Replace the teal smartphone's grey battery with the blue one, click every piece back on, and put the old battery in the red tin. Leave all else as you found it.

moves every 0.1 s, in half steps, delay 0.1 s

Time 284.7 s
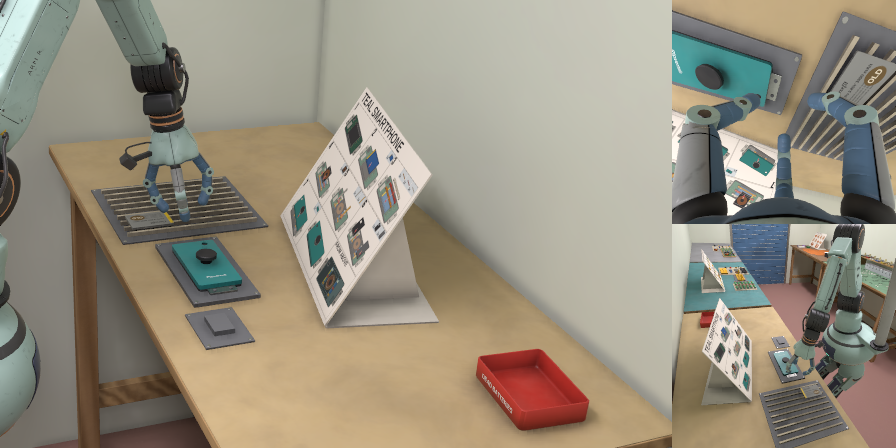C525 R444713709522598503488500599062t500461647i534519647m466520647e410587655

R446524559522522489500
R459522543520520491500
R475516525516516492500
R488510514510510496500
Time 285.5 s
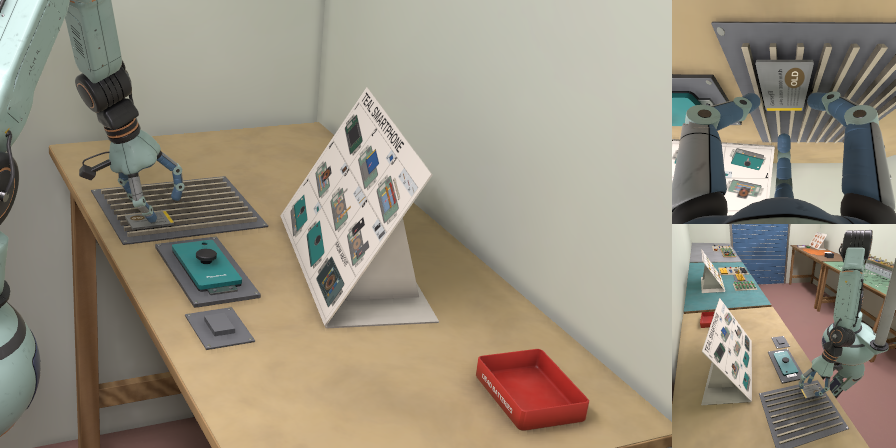C525 R433719722534593515506482598062t500461647i534519647m466520647e406590662

R502502500
R504510500
R506516502
R506516502
R502510500t500506500i494497500m506497500
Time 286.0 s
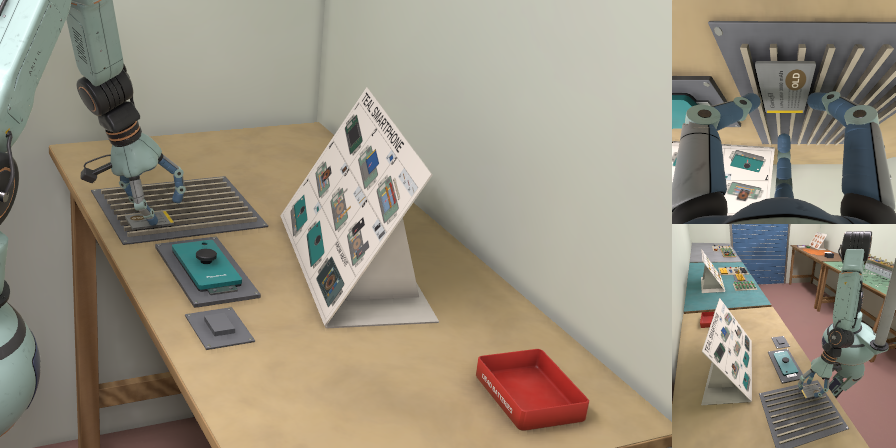C525 R433721722534593515506482598062t500461647i534519647m466520647e406591664

Rt500513500i489494500m511494500
R498502500t500513500i489494500m511493500
Rt500502499i496498499m503498499
Rt500504497i493493496m504498497
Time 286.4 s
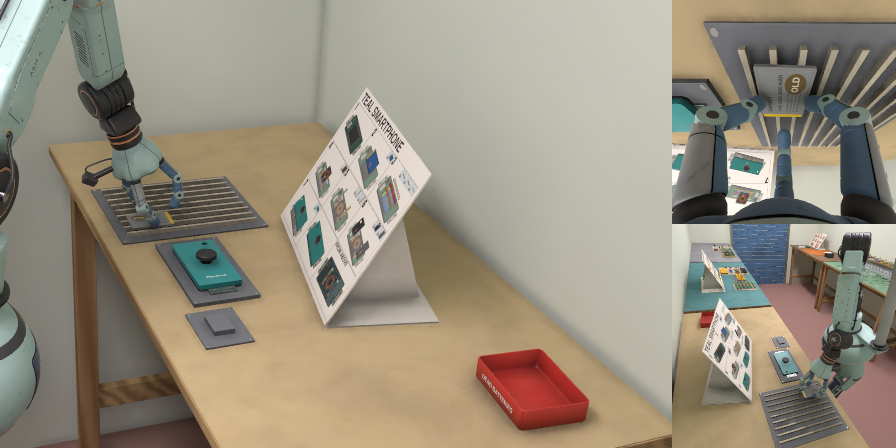C525 R433722722534593515506482598046t500469648i528520648m476514647e407592665

R498502500t500505497i492492495m504498497
hold
R498500498
R498500498498502500500
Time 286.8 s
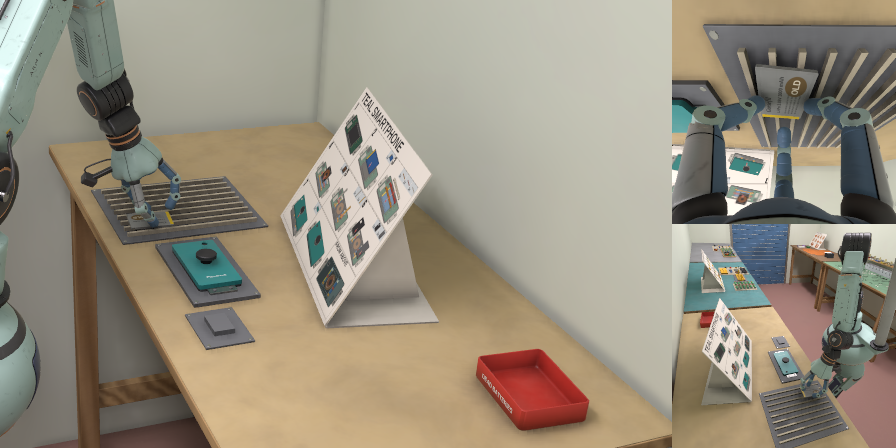C525 R433722723534593515505482598044t500467647i526519646m479512644e407592665

hold
R500500500500500500500
hold
hold
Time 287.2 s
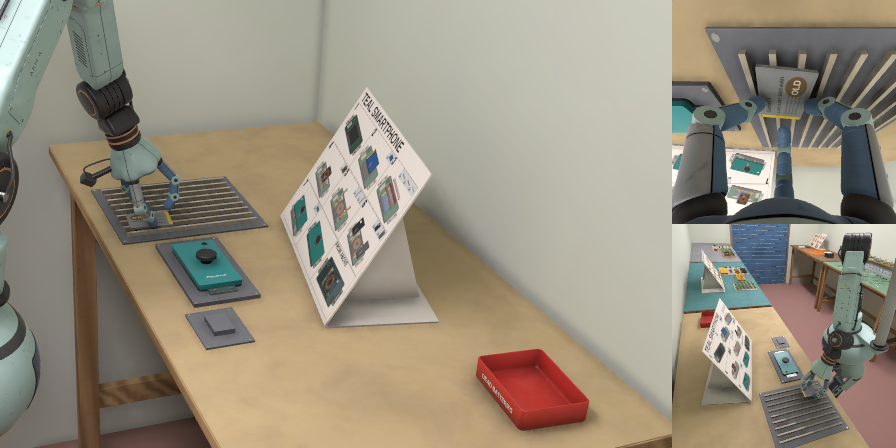C525 R433722722534593515506482598043t500467647i526520646m480512644e407592665

R500492498
R502482492
R513472476
R523466457
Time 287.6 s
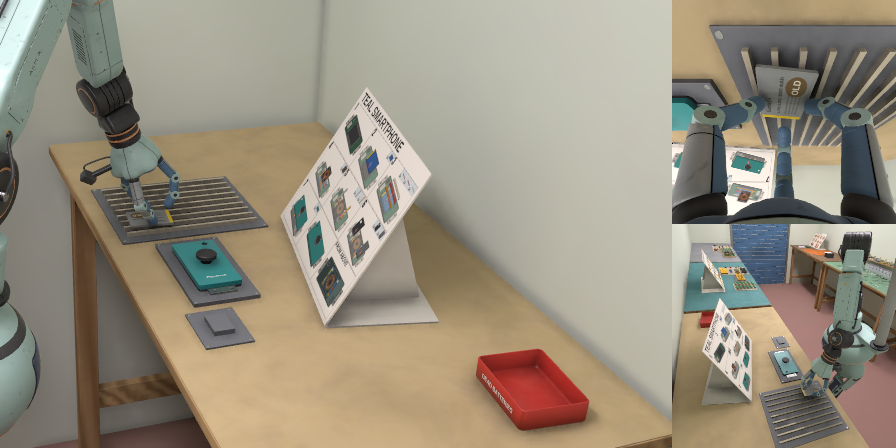C525 R433720721534593515506482598043t500467647i526520646m480512644e406589661

R536466435
R546470421
R552474413
R555480409
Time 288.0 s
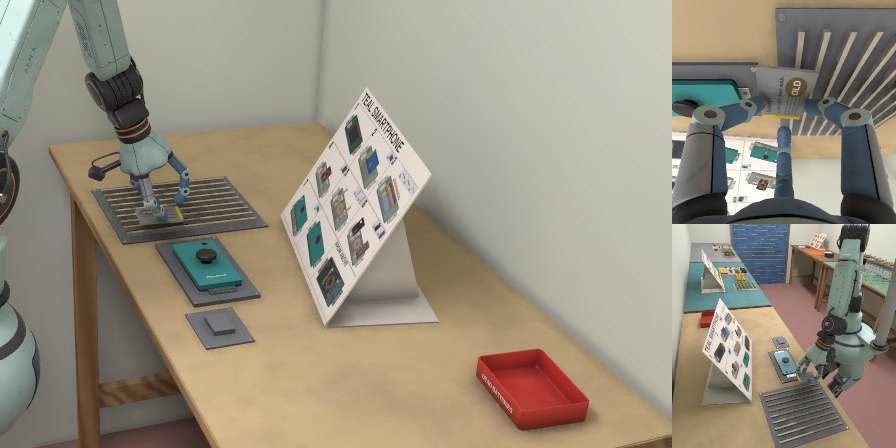C525 R440713709534593515506482598043t500467647i526520646m480512644e408584651

R554484411
R554486413
R559488412498500498500
R559490412
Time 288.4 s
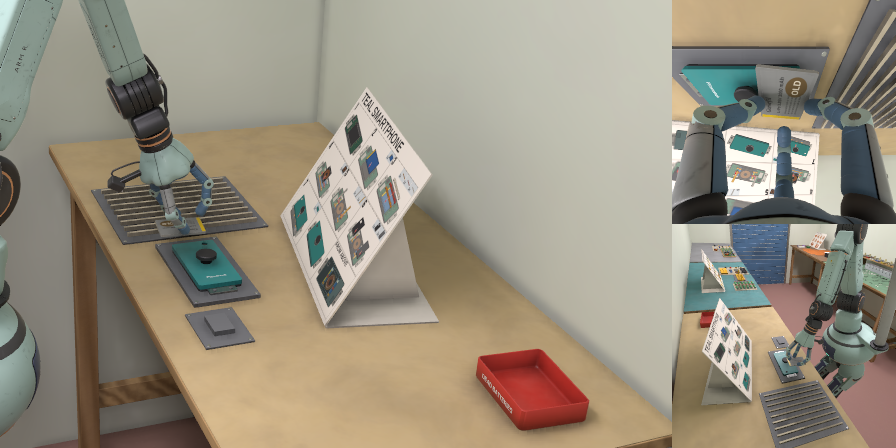C525 R452709689533593515506482598043t500467647i526520646m480512644e408579637

R561492412
R560492414500500500500
R556492424
R550492433498500498500
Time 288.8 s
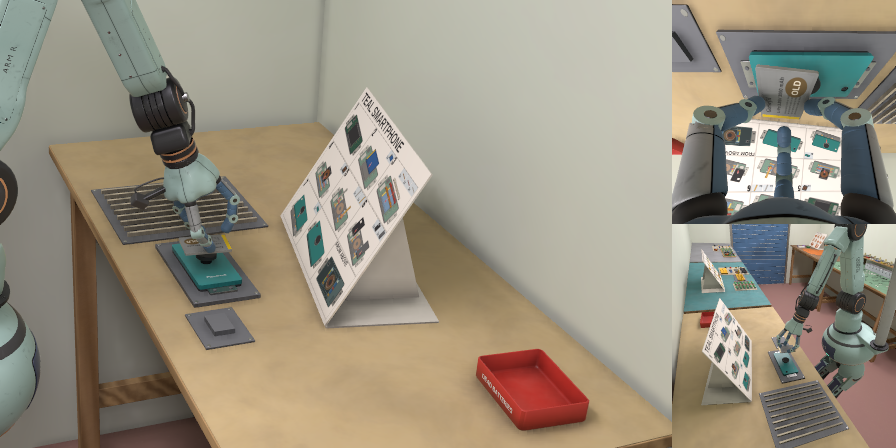C525 R465708670533593516505481598043t500467647i526520646m480512644e409577629

R550494437
R548494439
R548494441
R552494435
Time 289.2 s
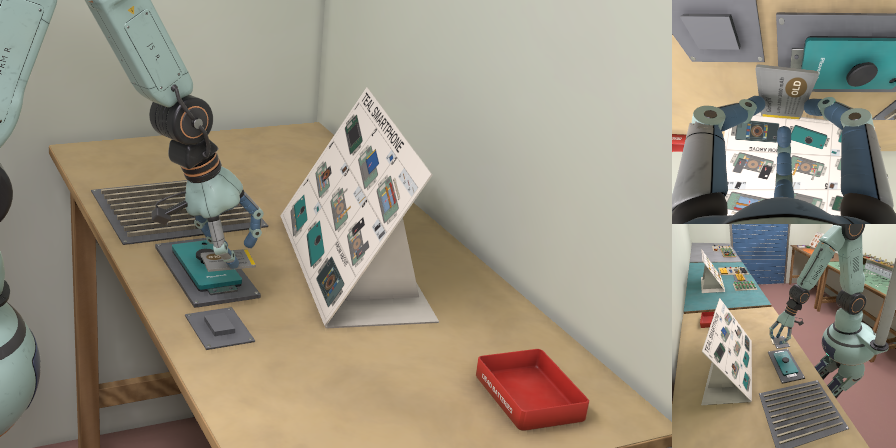C525 R476707655534593515505482598043t500467647i526520646m480512644e411577625

R560498424
R568500418
R570502418498498500500
R572500420
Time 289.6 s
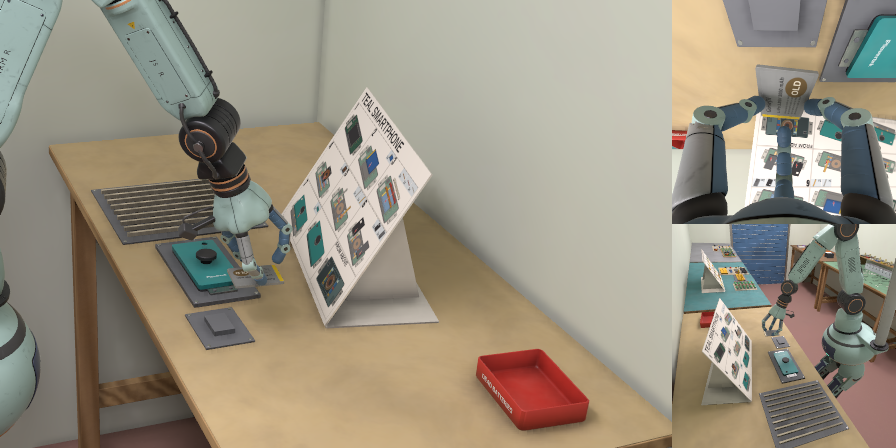C525 R488706641533593516505481598043t500467647i526520646m480512644e416578622

R574500424
R574502428
R578502428
R580502432
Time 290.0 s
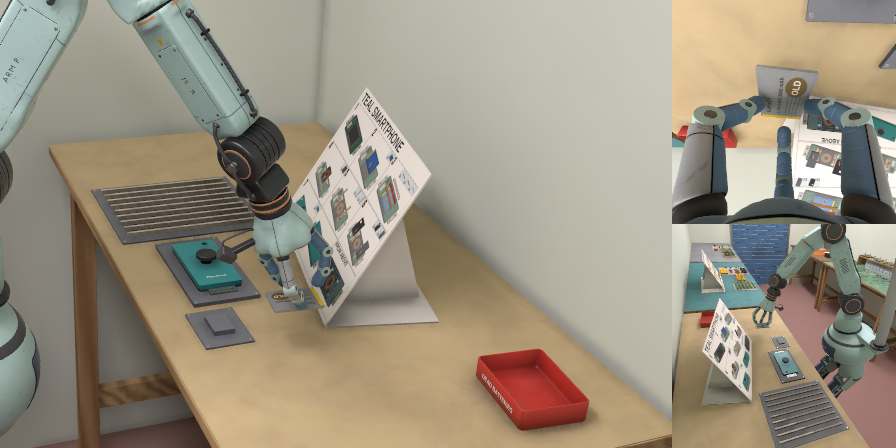C525 R504706624533593516504482598043t500467647i526520646m480512644e426583618

R584502436
R586504440
R588504446500500498500
R591504453
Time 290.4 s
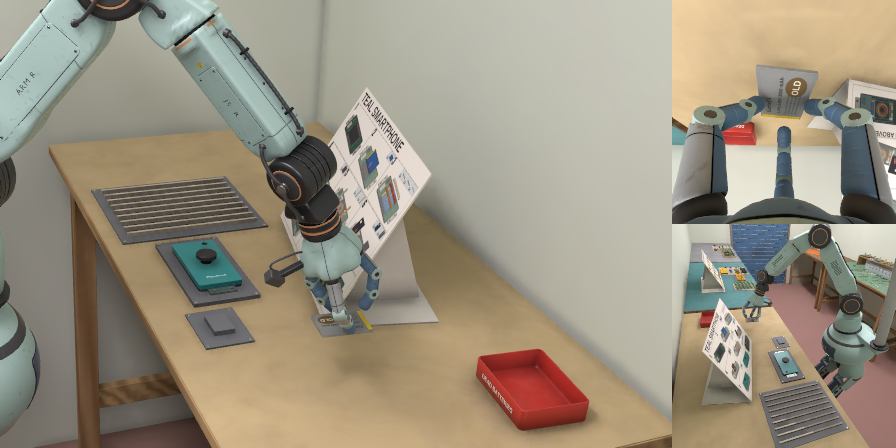C525 R522707610533593516504482598043t500467647i526520646m480512644e438590612

R595504459
R599506469
R603508479500498498500
R602508493
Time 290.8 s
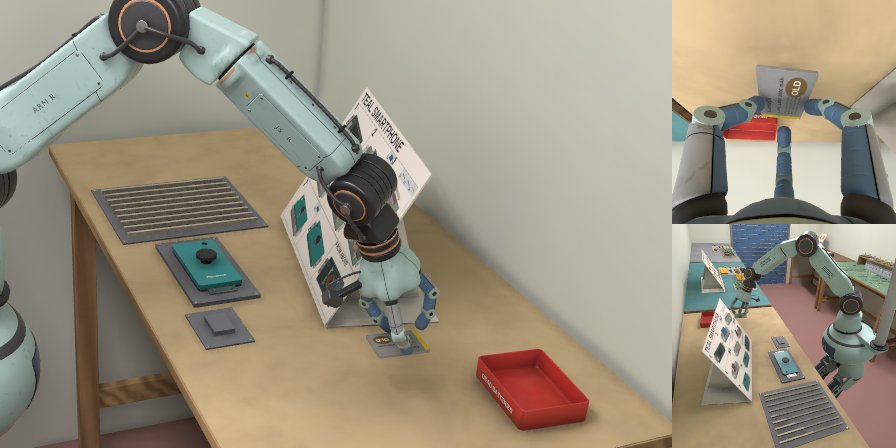C525 R546708600533593516504482598043t500467647i526520646m480512644e455607605

R602508507
R594508519
R579508524
R559506526
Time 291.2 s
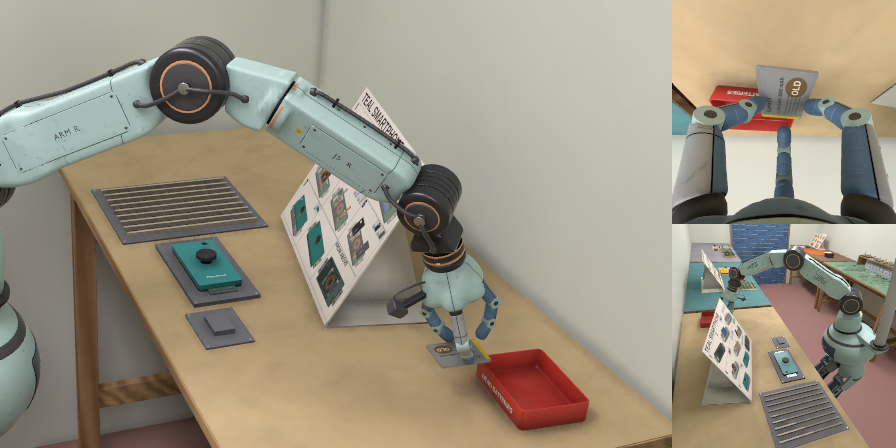C525 R567710601532593516503482598043t500467647i526520646m480512644e467626605

R539502521
R522500513
R510500506
hold
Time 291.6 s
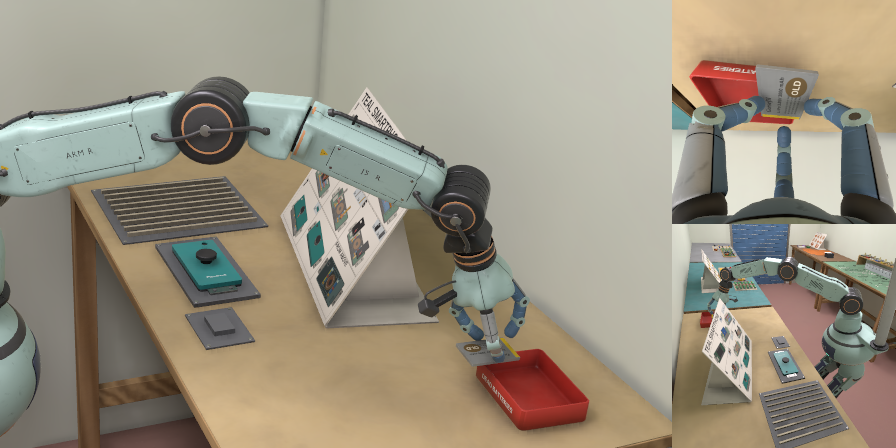C525 R574710604533593516503482598043t500467647i526520646m480512644e470634605

hold
hold
B501498500
B504492500
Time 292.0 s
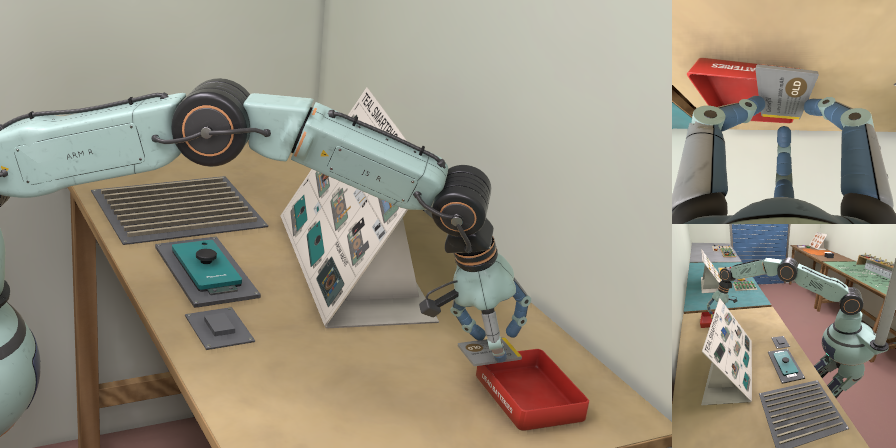C525 R575710605533593516503482598043t500467647i526520646m480512644e470634605

B509484500
B513478501
B515476501
B513479500
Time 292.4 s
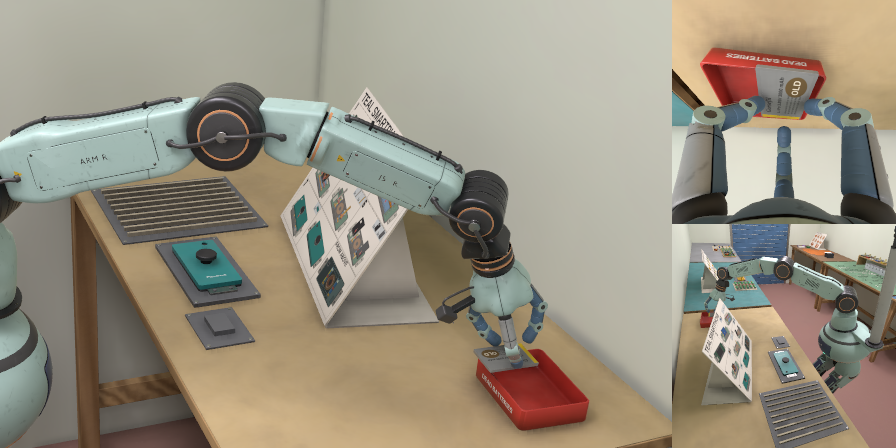C525 R583711599533593516503482598043t500467647i526520646m480512644e478634600

B508487500
hold
hold
hold
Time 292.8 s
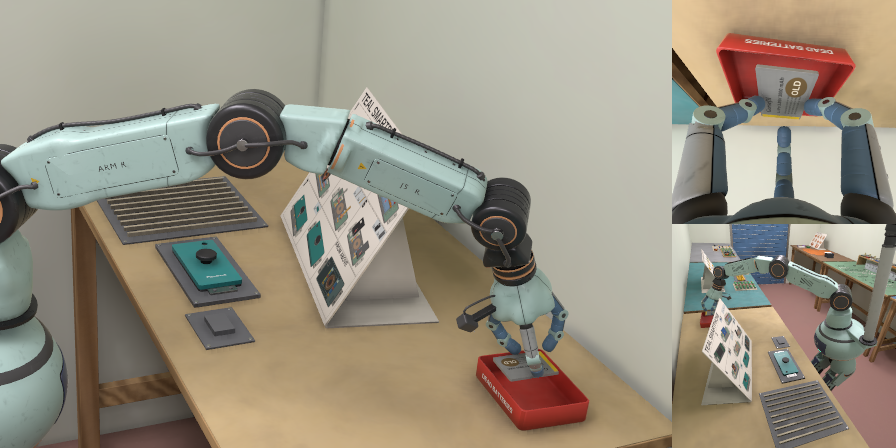C525 R586710597533593516503482598043t500467647i526520646m480512644e481634597

hold
hold
hold
hold
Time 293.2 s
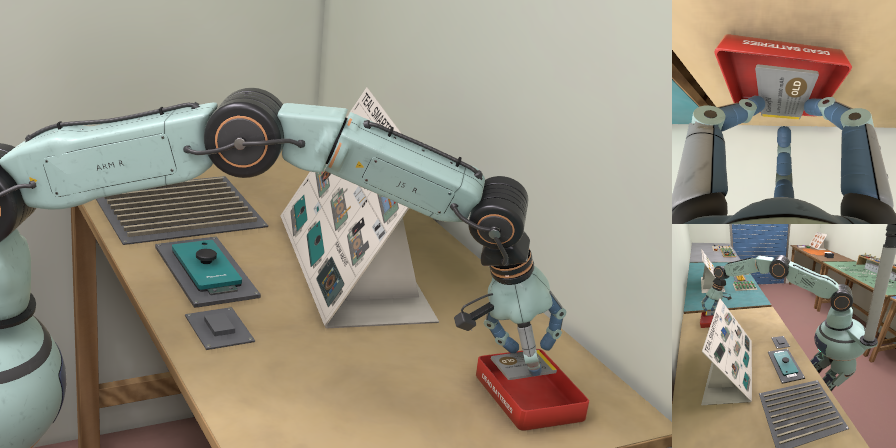C525 R586710597533593516503482598043t500467647i526520646m480512644e481634598

R506508502
R512516504
R514520504500502500500
R512520504
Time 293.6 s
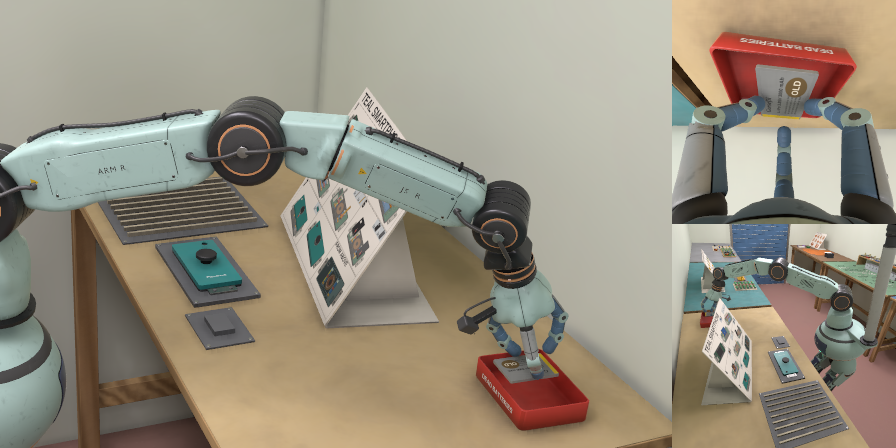C525 R588713598533593516504482598043t500467647i526520646m480512644e483639598

R508528502
R504536500
R500538500
R500532500
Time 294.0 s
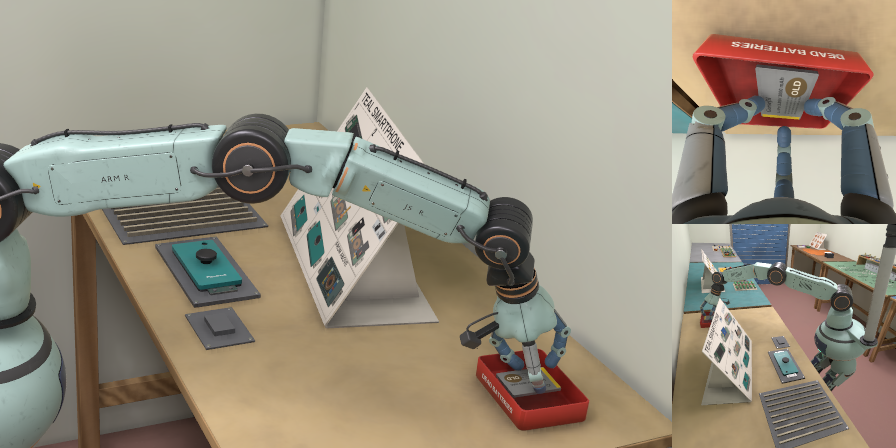C525 R589720598533593516504482598043t500467647i526520646m480512644e484643598

R500524500
R500514500
R498510500
R500508500i494493498
